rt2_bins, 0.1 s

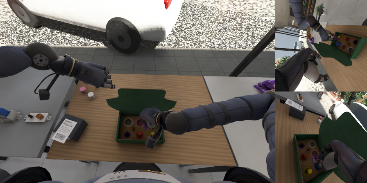R 327 -42 148, 0 0 -100, 73 68 0, 7, tips 15 31 124, 16 59 126, 7 45 63, -10 42 56, -22 41 51. L 436 138 320, 48 -15 -87, 31 95 0, 41, tips 14 -8 125, 15 -85 125, 6 -43 74, -10 -40 66, -22 -39 59. Base. Head 0 54. Camera 123 0 706, 58 0 -81, 0 -100 0

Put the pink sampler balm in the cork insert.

0 125 146 125 128 128 129 255 128 128 128 128 128 128 128 128 128 128 128 128 128 128 128 140 141 121 128 128 136 147 128 128 128 128 128 128 128 128 128 128 128 128 128 128 128 128 128 128 128 128
